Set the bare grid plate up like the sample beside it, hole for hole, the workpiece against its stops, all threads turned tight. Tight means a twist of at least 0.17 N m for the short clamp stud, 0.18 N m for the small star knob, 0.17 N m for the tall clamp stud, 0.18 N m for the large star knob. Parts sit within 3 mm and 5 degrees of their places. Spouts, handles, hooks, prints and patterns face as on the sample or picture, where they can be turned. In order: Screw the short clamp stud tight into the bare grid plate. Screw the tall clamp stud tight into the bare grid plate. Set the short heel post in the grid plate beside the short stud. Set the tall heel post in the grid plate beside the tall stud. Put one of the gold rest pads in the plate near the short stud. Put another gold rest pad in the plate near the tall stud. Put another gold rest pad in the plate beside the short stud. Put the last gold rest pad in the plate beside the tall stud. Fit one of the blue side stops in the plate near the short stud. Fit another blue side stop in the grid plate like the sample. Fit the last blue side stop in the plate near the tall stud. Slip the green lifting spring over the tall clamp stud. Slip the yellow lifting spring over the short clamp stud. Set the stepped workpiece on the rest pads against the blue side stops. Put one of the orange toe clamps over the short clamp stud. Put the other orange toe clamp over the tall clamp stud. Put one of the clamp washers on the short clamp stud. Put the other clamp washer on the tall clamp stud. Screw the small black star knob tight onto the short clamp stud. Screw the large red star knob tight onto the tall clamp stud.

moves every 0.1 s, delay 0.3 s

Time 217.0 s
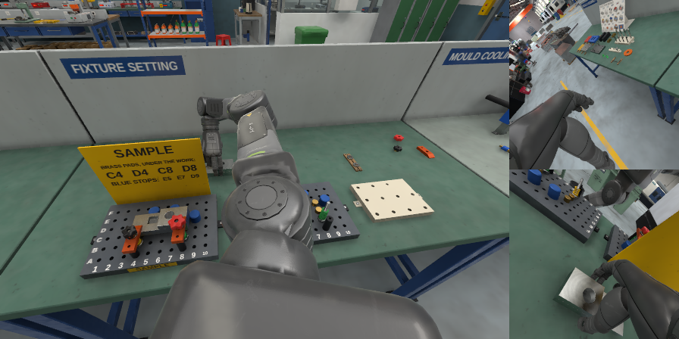C542 R466631404501600500512500401069t515504625i524589626m506588625r490540566l478540560e499559370 L386531210500600500599500483096t515512623i521394624m504394625r487393622l472396602e422520137 E420542

Rt500504500i500496500m500495500
Rm500495500
Rt500504500i500496500m501500500
Rt500499500i500496500m500501500
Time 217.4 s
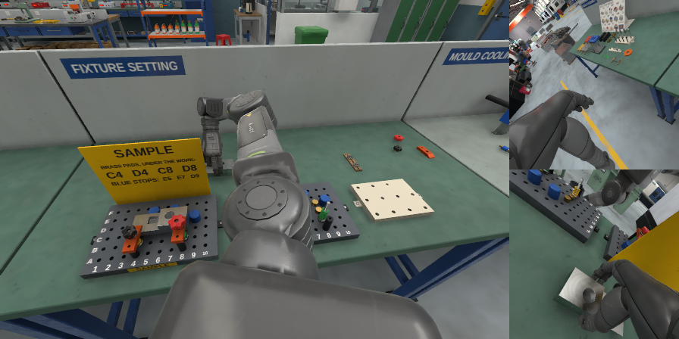C542 R466631404501600500512500401060t515509625i524585626m506582625r490540566l478540560e499559370 L386531210500600500599500483096t515512623i521394624m504394625r487393622l472396602e422520137 E420542

Ri500496500
Rt500500499i500500499m500499500
R501498499500499501500t501517498i499492499m500491498r500500499l501500498
R501498499t502533494i498485498m500484496r500500497
Rt503542489i498479496m499479494l501500497
Rr500500497
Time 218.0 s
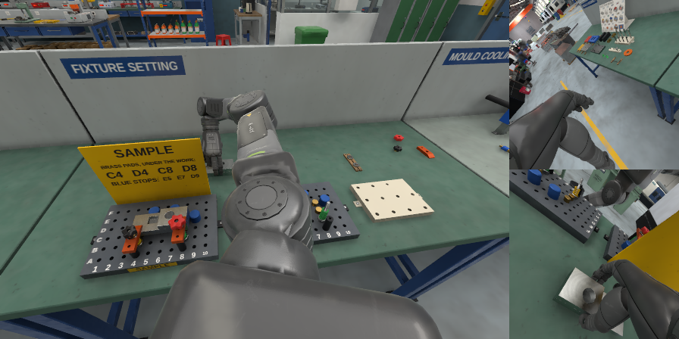C542 R466631404501600500512500401057t515509624i524581626m506582626r490540566l478540560e499559370 L386531210500600500599500483096t515512623i521394624m504394625r487393622l472396602e422520137 E420542

Rt504542488i498477496m499478494r500500497l500500497
hold
Rr500500497l500500498
Ri499478495r499500497l500501498
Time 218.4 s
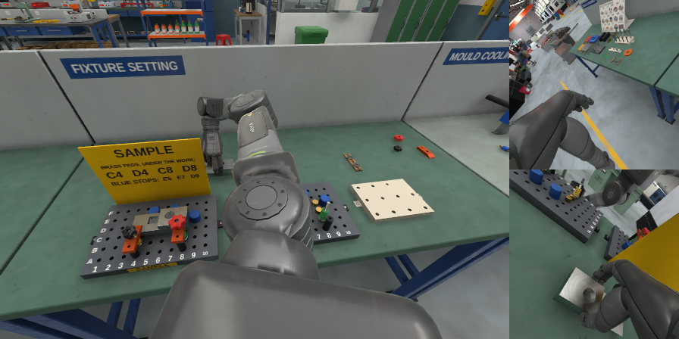C542 R466631404500600500512500401052t515513624i523579625m506580625r491540563l479540557e500559370 L386531210500600500599500483096t515512623i521394624m504394625r487393622l472396602e422520137 E420542

R500493499
R500484499r500501497l500501498
R500471498
R501460498t503543487l500501498
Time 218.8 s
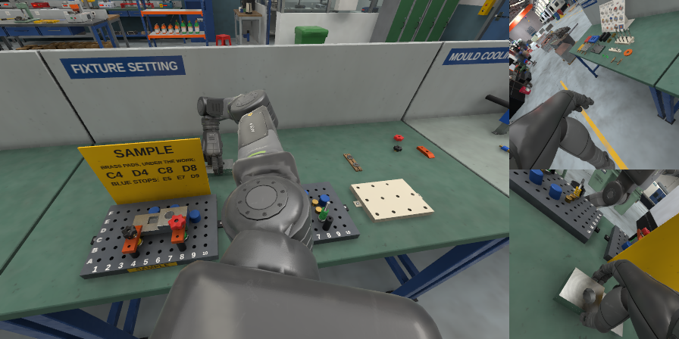C542 R466631404500600500513500401052t515512624i523579626m506579626r490540560l479540554e500559370 L386531210500600500599500483096t515512623i521394624m504394625r487393622l472396602e422520137 E420542

R501456498
R501463498r499501499
R500475498
hold
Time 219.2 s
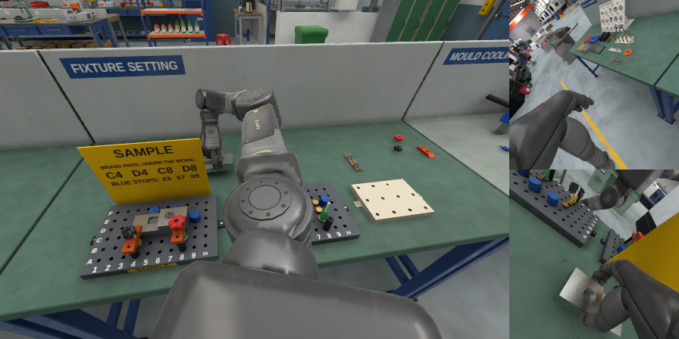C542 R466622404500600500512500401052t515512625i524579625m506579626r491541557l478541552e503556369 L386531210500600500599500483096t515512623i521394624m504394625r487393622l472396602e422520137 E420542

Rr500502499
hold
hold
hold
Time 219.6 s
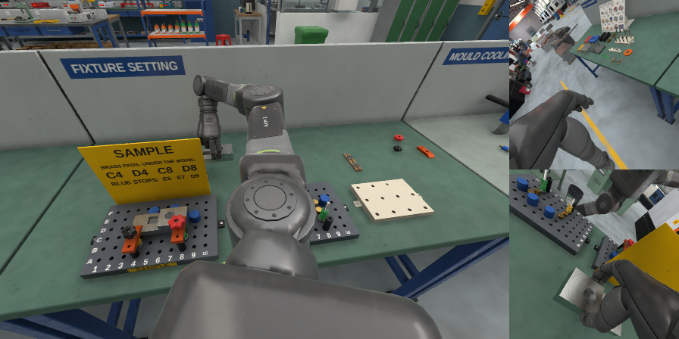C542 R466612404500600500512500401052t515512625i524579625m506579626r490542556l478542551e506554370 L386531210500600500599500483096t515512623i521394624m504394625r487393622l472396602e422520137 E420542

B496497496
B489492490
B480486482
B471481475
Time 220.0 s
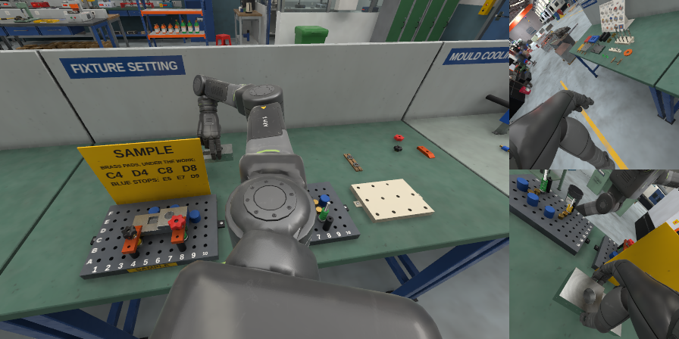C542 R466613404500600500512500401052t515512625i524579625m506579626r490543556l478542551e506554370 L386531210500600500599500483096t515512623i521394624m504394625r487393622l472396602e422520137 E420542

B463477468
B456472462
B451469458
B446466453
